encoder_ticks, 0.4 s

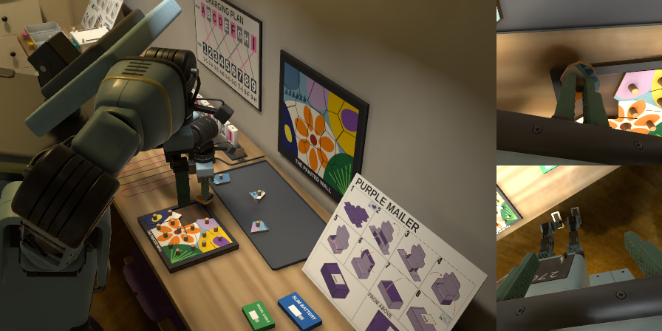R joints 3 136 58 123 147 -91 63, 256 -201 1293, 0 0 -100, 0 -100 0, 110. L joints 70 69 -76 118 70 -80 46, 373 343 869, 0 1 -100, -6 -100 -1, 11. Torso joints 483. Base. Camera 188 -1056 1873, 19 82 -54, 97 -22 0
2084,3590,2714,3446,3721,1012,2766,110,2844,2829,1187,3390,2839,1143,2573,11,483,0,0,2048

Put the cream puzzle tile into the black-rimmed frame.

2083,3590,2713,3447,3720,1013,2765,110,2800,2827,1196,3486,2797,1127,3145,7,484,0,0,2048
